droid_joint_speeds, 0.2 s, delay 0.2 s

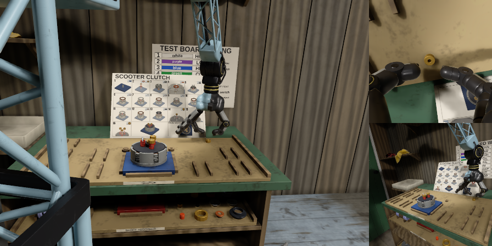R joints 20 79 3 69 -6 32 -105, 804 -239 49, 0 0 -100, -2 100 0, 30, tips 0 -28 158, 30 122 159, 0 25 160, -30 125 157. Torso joints 799. Camera -281 -303 405, 95 15 -28, 16 -99 4

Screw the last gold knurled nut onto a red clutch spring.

[0.01, 0.06, -0.01, -0.08, 0.11, 0.04, -0.15, 0.80, 0.000, 0.000, 0.000, 0.000, 0.000, 0.000, 0.000, 0.000, 0.000, 0.000, 0.000, 0.000, -0.001]
